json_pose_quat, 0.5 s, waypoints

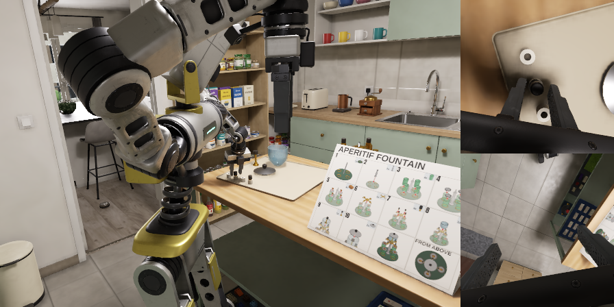R 330 -289 462, 0 0 -100, 0 100 0, 110. L 50 558 43, -18 29 -94, 84 54 0, 32. Base. Camera 362 -798 555, -23 93 -29, 97 23 -5
{"right": {"position": [0.330, -0.289, 0.462], "rotation": [0.000, 0.000, 1.000, 0.000], "gripper": 0.110}, "left": {"position": [0.050, 0.558, 0.043], "rotation": [0.153, -0.474, -0.863, -0.085], "gripper": 0.032}, "base": [0.000, 0.000, 0.000]}

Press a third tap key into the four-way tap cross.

{"left": {"position": [0.050, 0.558, 0.049], "gripper": 0.014}}
